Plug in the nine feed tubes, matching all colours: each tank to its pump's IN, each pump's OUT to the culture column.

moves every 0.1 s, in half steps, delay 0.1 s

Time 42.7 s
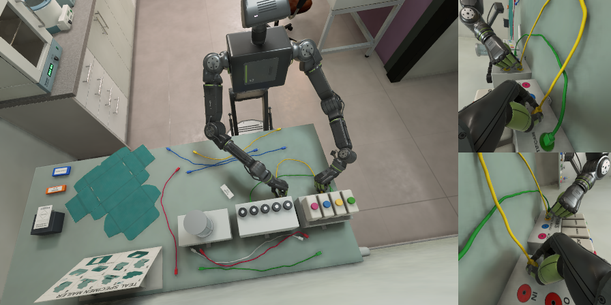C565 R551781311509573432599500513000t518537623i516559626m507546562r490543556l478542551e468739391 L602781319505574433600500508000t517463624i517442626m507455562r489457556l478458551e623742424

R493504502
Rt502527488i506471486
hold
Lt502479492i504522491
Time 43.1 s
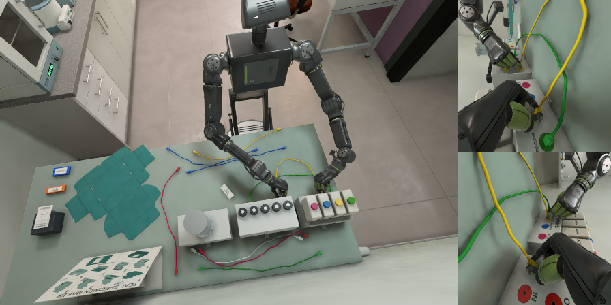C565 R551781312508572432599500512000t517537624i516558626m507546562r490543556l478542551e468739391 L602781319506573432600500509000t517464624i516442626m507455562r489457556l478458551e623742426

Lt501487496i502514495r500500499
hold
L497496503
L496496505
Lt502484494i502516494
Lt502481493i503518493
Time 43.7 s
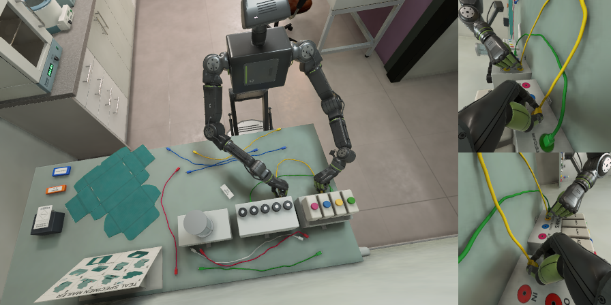C565 R551781312508572432599500512000t517536624i516558626m507546562r490543556l478542551e468739392 L601781319506573432600500509002t516465624i516442626m507455562r490457555l478458551e624743426

Lt503478491i504521491
Lt503476490i504524490
R497496503500500500500t504527487 L497496503t503475489i504525489
hold
R498498501 L497498503t503475489i503525488
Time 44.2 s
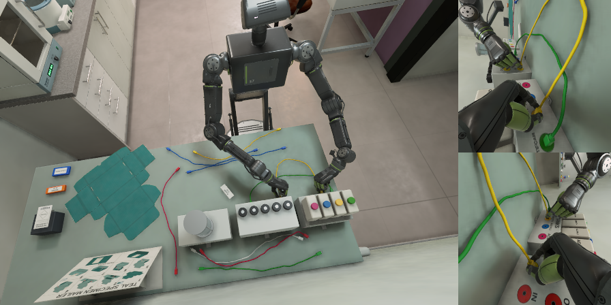C565 R551781312508572432599500512000t517536624i516558626m507546562r490543556l478542551e468739392 L602781319506573432600500509001t516464624i518442626m507455562r490457555l478458551e624743426

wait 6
Rt503523491i505477490 Lt503480492i503520492
R495500503t501509497i502491497 L497496503t501492498i501508498
R493504502t500499500i500501500 L496496505t500501500i500499500
R493504502501502502500t500497500i500503500 Lt500503500i500497500
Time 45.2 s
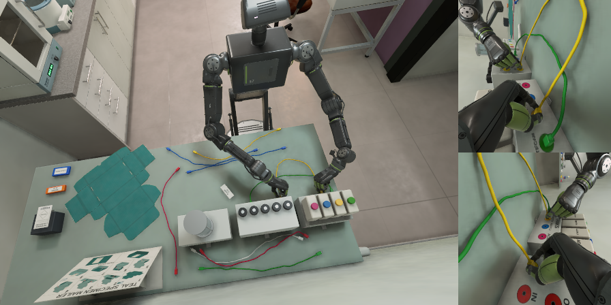C565 R551781312508572432599500512001t517536624i516558626m507546562r490543556l478542551e468739392 L602781319506573432600500509001t516464624i516442626m507455562r490457555l478458551e624743426

Rt500495500i499504500 L499496504t500504500i500495500
Rt499491500i499507499m500500502r500500503l500499501 Lt500508499i499491499m500500502r500501502l500501501
Rt499493500m500497505r500499504l501498505 Lt500507500i500494499m500502507r500502506l501502505
Rt499496500i500504499m500499506r500498507l500498504 Lt500504500m500503507r500501504l500502504
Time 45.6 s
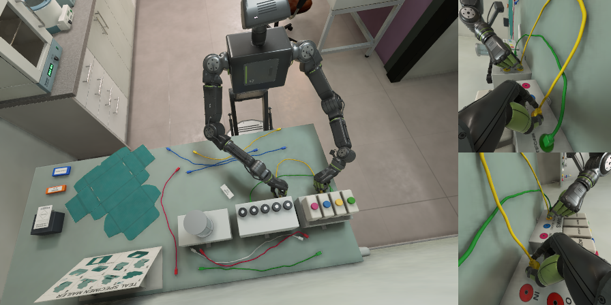C565 R550782312507573432599501511009t517531624i515564626m507546563r490543557l478542551e468739392 L602781320506573432600500509009t516469624i516436626m507455562r490457556l478458551e624743427

Ri500501500m499499508l501498504 Lm499501504r500501507l501502506
Ri500499500r500500503l501499504 Lm499500502
R496494505t499500501m500500505r500500502l501500504 L496496505i499500500m500500502r500501505l501501504
R492484521498502499500m500500502r500500502 L496488515500498500500m500500502r500500502
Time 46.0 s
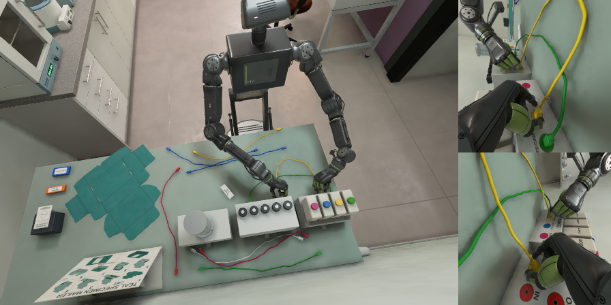C565 R550782312507573432599501511014t516527624i515568625m506544570r490541563l478539556e468739392 L602781320506573432600500509014t515473624i516433625m506457569r490459562l478461556e624743427

R487474540500506500500m500500502 L495480528501494498500m500500502r500500501
R477468552500514500500r500499501l500500501 L491474539499482498500m500500502
R468464556500524500500r500499501 L490474545498472499500m500500502
R459466557500530500500 L487474548500468500500m500500502
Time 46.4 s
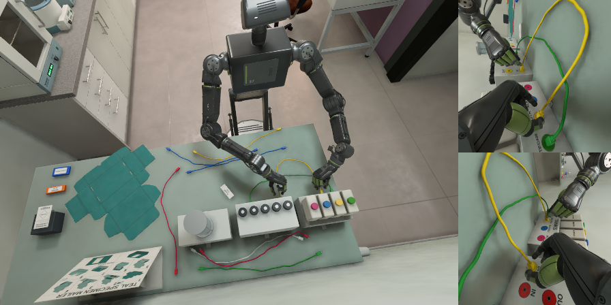C565 R547778319503573432600501506014t515527625i515567625m506543573r490541565l479539559e462742395 L601778325511573433599499516014t515473624i515432625m506457571r490459566l479461559e628744433

R452468553500532500500 L486476550500464500500m500500502
R445472549500532500500 L488478553498462499500m500499502
R439474548500532500500 L488478553498462499500
R435476547500532500500 L490480553500464500500
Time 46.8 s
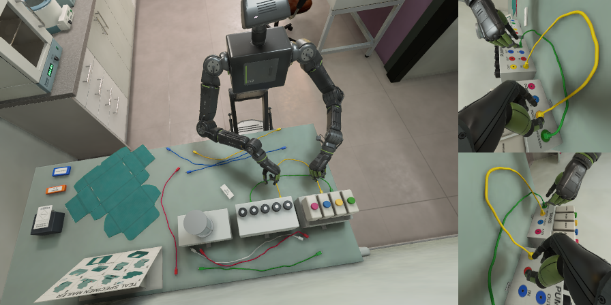C565 R537771331488573433599501483014t515527625i515567625m506543574r490540566l479539560e455750404 L600773336529573438591499541014t515473624i515433625m507457573r490459566l479461559e630748445

R434480544499532502500 L490482553500464500500e465538536
R434484542499532502500 L491486554498462499500
R431486539499532502500 L491488554501462498500
R429488539500532500500 L491488554501462498500
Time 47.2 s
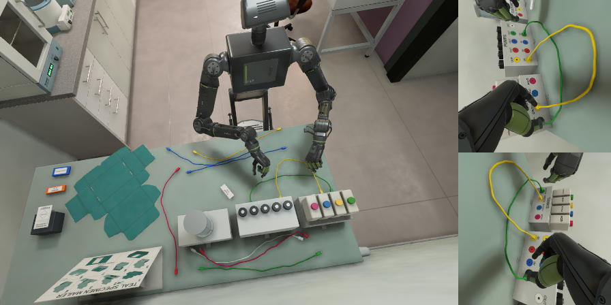C565 R522767341472573437591500460014t515527625i515567625m506543574r490540566l479539560e449754412 L598770349544573448576500564014t515473624i515433625m507456574r490459566l479461559e623756454

R430490537500532500500 L493490556498462499500
R430492535501532502500 L493494556498462499500
R428494534501532502500 L493496554501462498500
R429496532499532502500 L493498554501464498500
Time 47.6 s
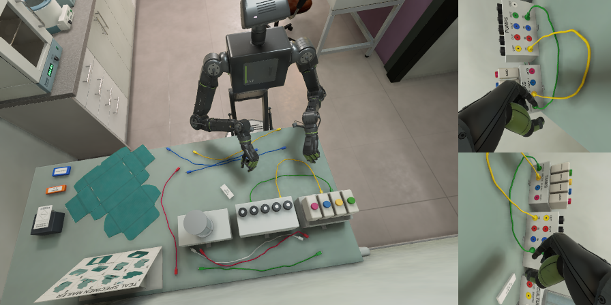C565 R506765349458573446579500439014t515527625i515567625m506543574r490540566l479539560e444756420 L598768361557573462555500584014t515473624i515433625m507456574r490459566l479461559e613763460

R427498530499532502500 L493498554501464498500
R426500529500532500500 L495500555501464498500
R426502527500532500500 L495504555501462498500
R428506528501532502500 L495506555501462498500
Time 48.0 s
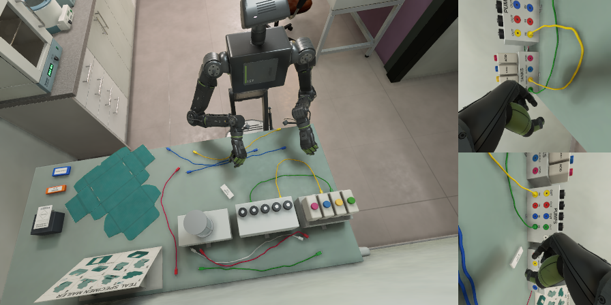C565 R491764355447573456564500423014t515527625i515567625m506543574r490540566l479539560e438757428 L597768372565573478533499594014t515473624i515433625m507456574r490459566l479461559e602767465

R429510526501532502500 L496508553499464498500e479504515
R427516524499532502500 L498512553498464499500e488502513
R430520522499532502500 L501516550500464500500e472504517
R438528520500530500500 L497518547500466500500e464504519
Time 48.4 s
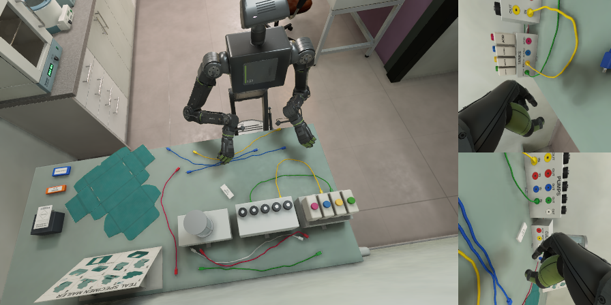C565 R472767362437572472541501409014t515527625i515567625m506543574r490540566l479539560e432757435 L597770386569572499501500600014t515473624i515433625m507456574r490459566l479461559e596769470

R448534517500526500500 L497518541501470498500
R464538511499516502500 L499520533501480498500
R479540507499506502500 L499522527
R493526504500502500500 L500514516500498500500
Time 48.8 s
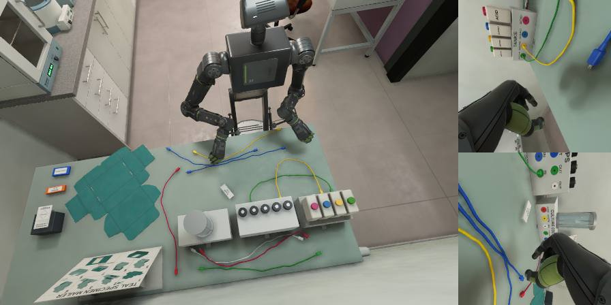C565 R461774366433572484524501403014t515527625i515567625m506543574r490540566l479539560e429756443 L596774395568572514481500598014t515473624i515433625m507456574r490459566l479461559e589769475

hold
L502500501
hold
hold
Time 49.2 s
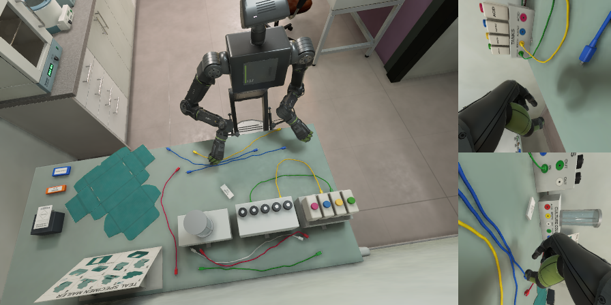C565 R459778366433572485522501403014t515527625i515567625m506543574r490540566l479539560e428756445 L596777398568572515479500598014t515473624i515433625m507456574r490459566l479461559e589769477

hold
R504498501 L502500499
R504498499
L502500499
hold
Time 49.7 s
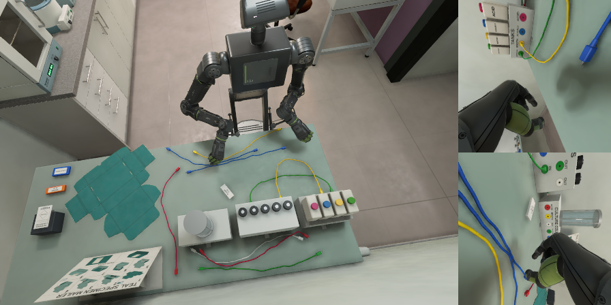C565 R459778366433572485522501403014t515527625i515567625m506543574r490540566l479539560e428756445 L596777398568572515479500598014t515473624i515433625m507456574r490459566l479461559e590769477

R502498501
hold
B500497500
B502488500
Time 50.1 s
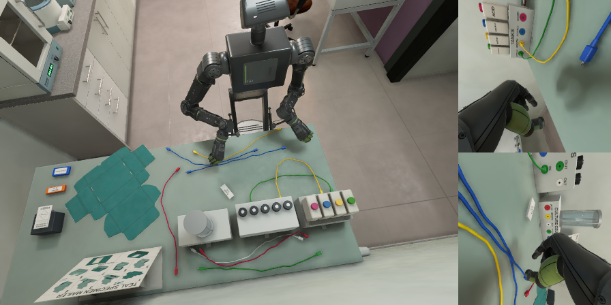C565 R459778366433572485522501403014t515527625i515567625m506543574r490540566l479539560e428756444 L596777398568572515479500598014t515473624i515433625m507456574r490459566l479461559e590769477

B504474500
B506462501
B508454501
B508450501
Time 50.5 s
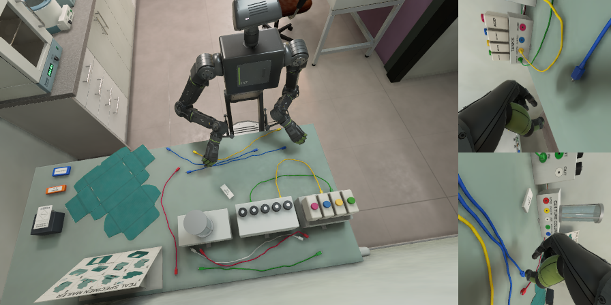C565 R451778364432572485522501403014t515527625i515567625m506543574r490540566l479539560e418756442 L588777395568572515479500598014t515473624i515433625m507456574r490459566l479461559e580769474

B507452500
B506459500
B505471500
B503485501
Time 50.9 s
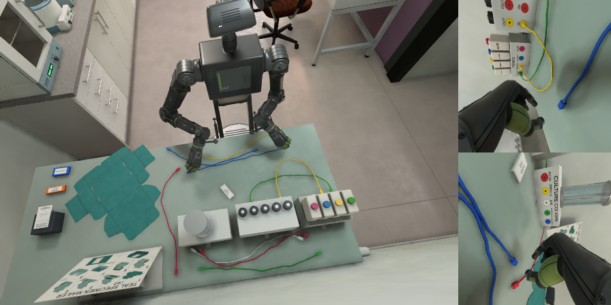C565 R427779356433573485523501403014t515527625i515567625m506543574r490540566l479539560e399756435 L564777388568572515479500598014t515473624i515433625m507456574r490459566l479461559e560769468

hold
hold
hold
hold
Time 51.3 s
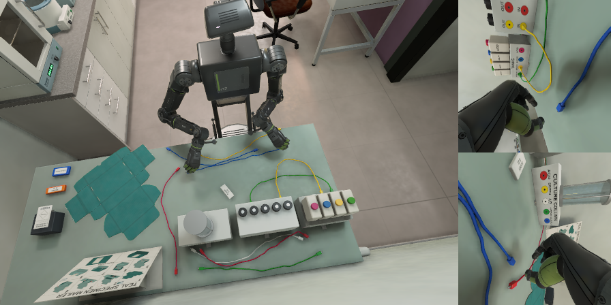C565 R427778356433572485523501403014t515527625i515567625m506543574r490540566l479539560e396757434 L564777388568572515478500598014t515473624i515433625m507456574r490459566l479461559e557769468

hold
hold
hold
hold
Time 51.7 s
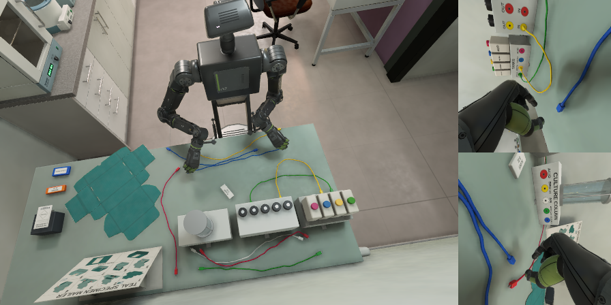C565 R426778356433573485523501403014t515527625i515567625m506543574r490540566l479539560e395756434 L563777388568572515478500598014t515473624i515433625m507456574r490459566l479461559e556769467

hold
R503520503 L499524502
R505544505498498501500 L496548501
R505550505 L496554501
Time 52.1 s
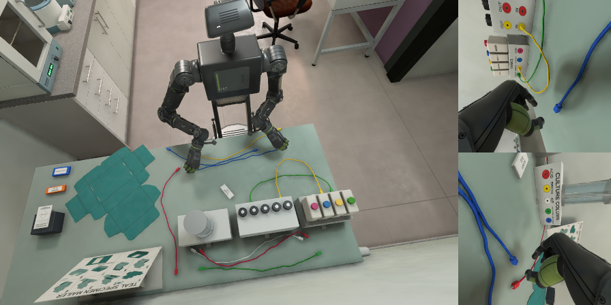C565 R427782356433572485523501403014t515527625i515567625m506543574r490540566l479539560e395756435 L563781388568572515478500598014t515473624i515433625m507456574r490459566l479461559e556769468

R505548504 L498550501e521496508
R504538501 L501542502e534496499
R501528502 L504530501e523496498
R501514502 L502516501e508498500
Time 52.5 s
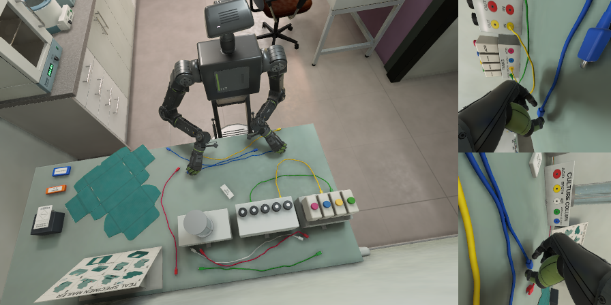C565 R427791357432572484523500403014t515527625i515567625m506543574r490540566l479539560e396757438 L562790388568572515478500598014t515473624i515433625m507456574r490459566l479461559e560768470

hold
hold
Lt501497500i501503500
Rt502506500i501496501 Lt501493499i501507499m500500498r500500498l500499499
Lt502488497i502512497m500500497r500500497l501500497
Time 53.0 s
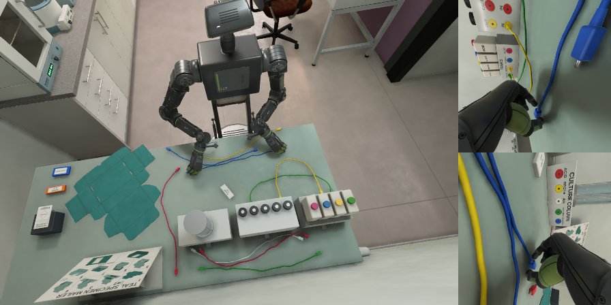C565 R427793357432572484524500403013t514527625i515567625m506543574r490540566l479539560e396758439 L562792388568572515478500598014t514473624i515432625m507456574r490459566l479461559e561768470

Rt501506500i500495500 Lt502487496i502513496m500500497
R500500500t501506499i501492499 Lt501490497i501510497m500500497r500500497l501499497
Ri501492499 L500500500t500497499i500503499m500500497r500500497l501499497
Rt501505500i501493500 Lt500501501i500500501m500500497
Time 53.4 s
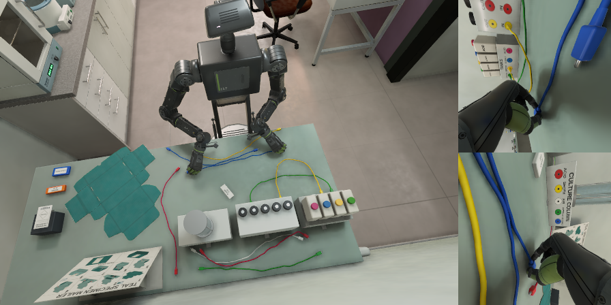C565 R427792357432572483524500403005t514533625i515563626m506543574r490540566l479539560e396758439 L562792388568572515478500598001t516464622i516441623m507456571r490459562l479461556e561768470

Rt500499500i500498499 Lm500500497r500499497l500500498
Rt501505498i501493497m500500499r500500499l500500499 Lt500498500i500501500m500500497l500499498
Rt501510496i502488496m500500497r500500497l500500497 Lt501495499i501502499m500500497r500499498
Rt502514495i503486495l501500497 Lt501494498i501504499m500500497r500499498l500499499
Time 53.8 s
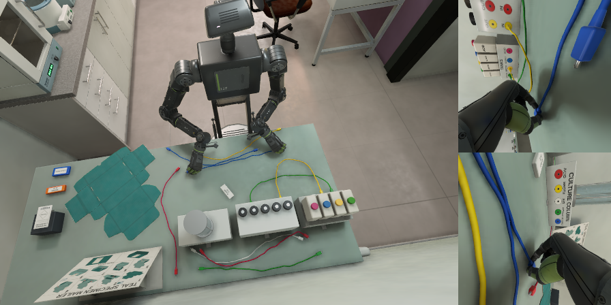C565 R427792357432572483524500403002t515535625i515561626m506543574r490540566l479539560e396758439 L562792388568572515478500598003t515466623i516441624m507456567r490459559l479460554e561768470

Ri502487496m500500497r500500497 Lt501496499i501502499m500499498l500499499
Ri502487495m500500497r500500497l501501497 Lt500495499i500504499m500499498r500499498
Rm500500497 Lt501494498i501505498l500499499
Rt501511497i502489496m500500497r500500497 Lt501493498i501507498
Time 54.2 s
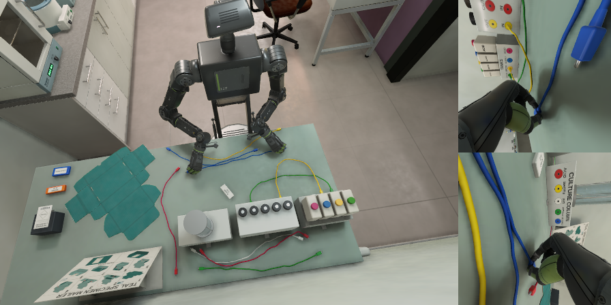C565 R427792357432572483524500403000t515536624i516559625m506544570r490540562l479539556e396757439 L562792388568572515478500598002t515465623i516440624m507455564r490458557l478459552e561768470

Rt501512496i502488496m500500497r500501497l500500498 Lt501491497i501508497
Rt501513496i502487496m500500497l500500498 Lt501492497
Rm500500497r500501497l500500498 Lt501493498i501507498
Rt502513496m500500497l500501498 Lt501497500i501503500
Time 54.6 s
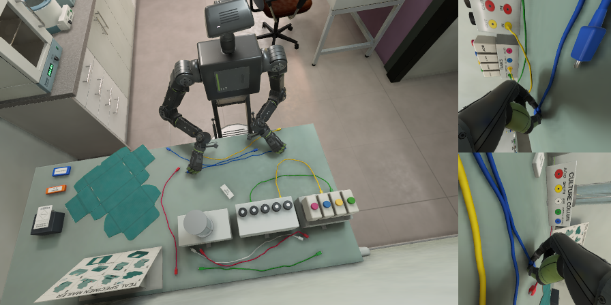C565 R427792357432572483524500403000t515536624i516559625m506544566r490541559l479540553e396757439 L562792388568572515478500598001t515464623i516441624m507455563r490457556l478458551e561768470

Lt500498500i500502500
R502496501t502516494i503484494m500501498r499501499 L501498498t501494499i501505499m500500501
R506476500500498500500t503523490i504476489m500501499l500501500 L502488492500502500500t502487495i502511496r500500501l500501501
R515452498500494500500t503521492i504478491r500502499 L502474484500506500500t501492497i501508497r499500500
